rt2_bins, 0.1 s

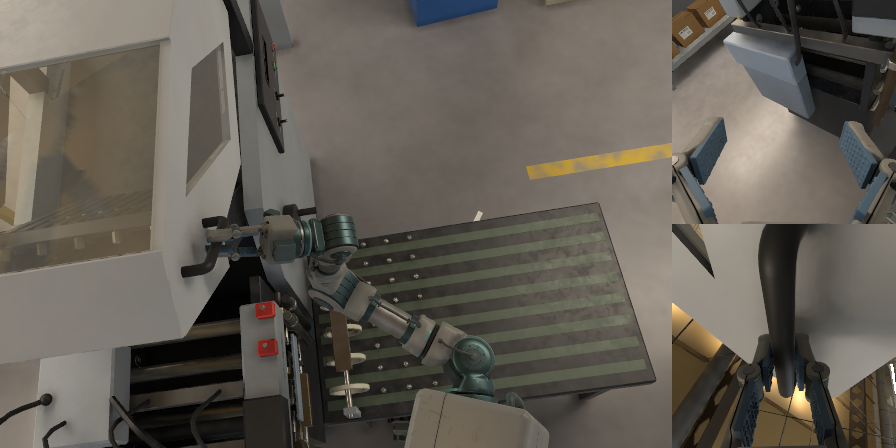R 485 -322 1029, 87 25 42, 18 65 -74, 17. L 417 284 434, 77 -49 -42, -63 -71 -32, 96. Base. Camera 138 11 1919, 15 -38 -91, -99 -7 -13

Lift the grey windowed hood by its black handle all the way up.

0 129 125 143 133 129 128 254 128 128 128 128 128 128 0 128 128 128
